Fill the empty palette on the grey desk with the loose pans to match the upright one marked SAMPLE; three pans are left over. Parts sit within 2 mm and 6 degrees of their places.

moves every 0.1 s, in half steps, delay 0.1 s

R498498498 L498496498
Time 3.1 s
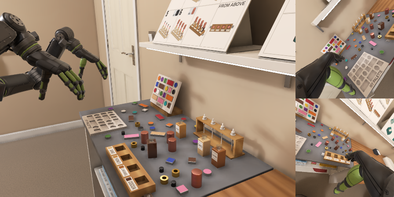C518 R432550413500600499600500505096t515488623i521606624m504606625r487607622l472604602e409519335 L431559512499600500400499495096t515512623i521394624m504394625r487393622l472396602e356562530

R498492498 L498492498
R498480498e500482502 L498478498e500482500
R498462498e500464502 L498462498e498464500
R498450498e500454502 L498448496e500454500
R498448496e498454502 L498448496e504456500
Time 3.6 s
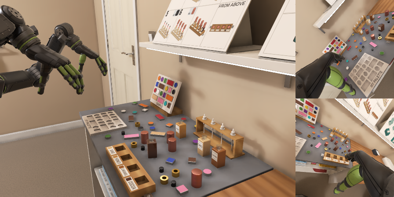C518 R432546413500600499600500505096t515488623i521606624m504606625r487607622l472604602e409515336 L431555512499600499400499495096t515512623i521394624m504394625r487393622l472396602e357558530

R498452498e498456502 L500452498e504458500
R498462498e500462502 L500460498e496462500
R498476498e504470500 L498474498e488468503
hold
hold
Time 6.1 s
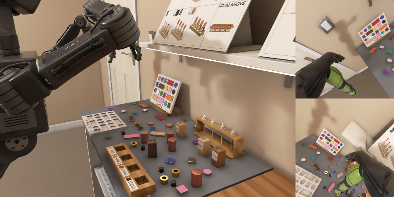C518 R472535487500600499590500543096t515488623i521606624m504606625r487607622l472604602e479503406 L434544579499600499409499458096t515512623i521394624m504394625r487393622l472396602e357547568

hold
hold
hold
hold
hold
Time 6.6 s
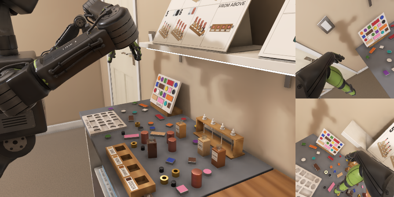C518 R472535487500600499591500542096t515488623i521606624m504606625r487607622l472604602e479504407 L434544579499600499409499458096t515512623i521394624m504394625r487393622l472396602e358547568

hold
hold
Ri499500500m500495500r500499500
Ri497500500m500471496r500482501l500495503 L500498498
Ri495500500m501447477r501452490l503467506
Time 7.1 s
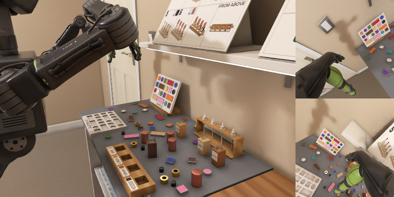C518 R472535487500600499591500542096t515488623i520606624m504602625r487605622l472604602e479504407 L434544579499600499409499458096t515512623i521394624m504394625r487393622l472396602e358547568

Rm502449460r502438461l507440489
Ri497500500m502471456r502458450l507444459
Rm501490473r501484463l502473455
Rr501499482l501496474
Rm500499497l500501493
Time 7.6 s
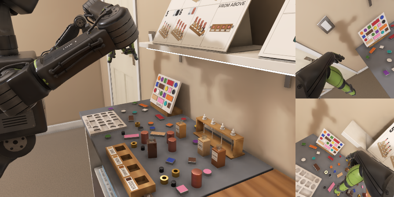C518 R472535487500600499591500542072t515488623i515605624m506544577r490540574l479537570e479504407 L434544579499600499409499458096t515512623i521394624m504394625r487393622l472396602e358547568

Rt500504501i500495501r500500495l501500496 L500498498
L504506502
R500500498t500508501i500491501 L509518510
R500504502t500513500i500486495l500500499 L515532517
R502510506t500513497i500487493e496494504 L519544523
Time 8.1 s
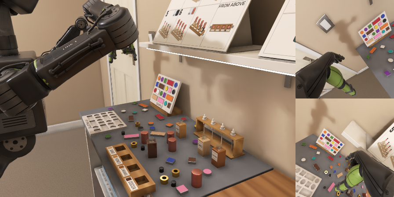C518 R472535487500600499591500542060t515495624i515596625m506543574r490540566l479539560e479504407 L435547580499600499409499458096t515512623i521394624m504394625r487393622l472396602e357548568

R505522516500496500500t500511492i501486483e494492504 L522550527
R509536526500492500500t500512484i501489487e499504510 L520548527502500498500
R514556537500488500500t500509486i501490492 L515538519
R519572549502486500500t501511490 L511524511
R521582555502484500500t501508497 L506512506
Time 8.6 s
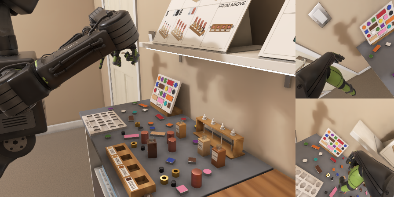C518 R474546495500600499588501548029t516515609i516574608m506543574r490540566l479539560e479505409 L440559587500600500409500458096t515512623i521394624m504394625r487393622l472396602e356551567

R521582555502484498500t500504499i501495498m500500499r500500499l500500499
R521580555502484498500t500499500i501497500m500501500r500501500
R521580553502484500500t500502499i500499500m500501500r500500501e506564540
R521582555502484500500m500500501r500500501l501500500e502568542
R521582555502484500500t500501499i500498499
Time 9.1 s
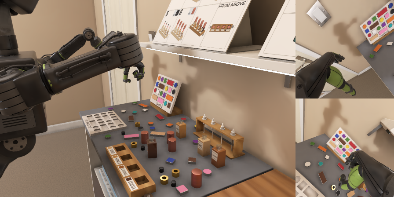C518 R480566509500600499580500560021t516521607i517570608m506544574r490540566l478539559e482520419 L441561588500600500409500458096t515512623i521394624m504394625r487393622l472396602e355552567

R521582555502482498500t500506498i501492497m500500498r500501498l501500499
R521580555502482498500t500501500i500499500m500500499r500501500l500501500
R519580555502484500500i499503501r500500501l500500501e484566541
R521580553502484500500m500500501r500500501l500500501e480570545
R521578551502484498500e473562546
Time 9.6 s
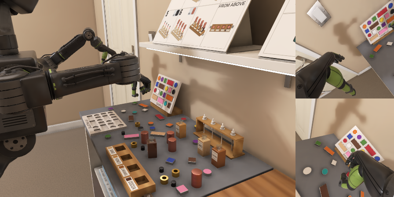C518 R486590526500600499569501573017t516524606i517569607m506544574r490540566l479539560e479535430 L441560588500600500409500458096t515512623i521394624m504394625r487393622l472396602e355551567

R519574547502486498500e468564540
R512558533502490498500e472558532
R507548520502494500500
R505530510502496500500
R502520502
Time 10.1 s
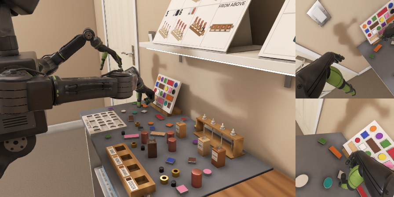C518 R489607536500600500561500579018t516524606i517570607m506544574r490541566l479539560e473550439 L441561588500600500409500458096t515512623i521394624m504394625r487393622l472396602e356552567

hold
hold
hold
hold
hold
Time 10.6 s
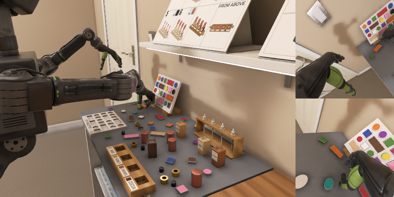C518 R490609536500600500561500580018t516524606i517570607m506544574r490541566l479539560e472552439 L441561588500600500409500458096t515512623i521394624m504394625r487393622l472396602e356552567

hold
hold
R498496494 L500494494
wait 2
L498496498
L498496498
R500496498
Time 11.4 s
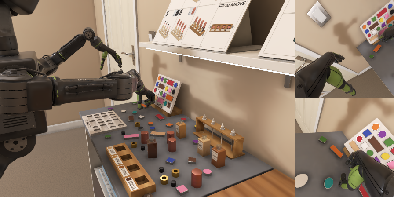C518 R489609536500600500561500580018t516524606i517570607m506544574r490541566l479539560e472552439 L441560588500600500409500458096t515512623i521394624m504394625r487393622l472396602e356552567

R500492498
R498486496
R495480484500498500500
R494480470500494500500
R491486446500490500500
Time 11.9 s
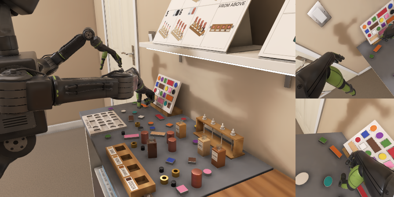C518 R489606534501600500560500580018t516524606i517570607m506544574r490541566l479539560e474551437 L441560588500600500409500458096t515512623i521394624m504394625r487393622l472396602e356552567

R486492427500486500500
R485496419500484500500
R484498423498486502500
R487506441498490502500
R492516462500492500500
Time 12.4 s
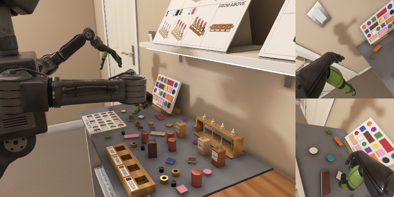C518 R486605516501600500550500587018t516524606i517570607m506544574r490541566l479539560e484549419 L441560587500600500409500458096t515512623i521394624m504394625r487393622l472396602e356552567

R495520480
R498514492
R500508498
R500502498
hold
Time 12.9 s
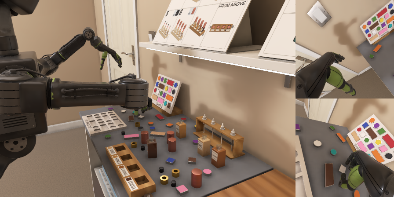C518 R485609513501600500547500588018t516524606i517570607m506544574r490541566l479539560e486551415 L441560588500600500409500458096t515512623i521394624m504394625r487393622l472396602e356552567

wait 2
R500506500
R500512502500498502500
R498514502
R498510500
hold
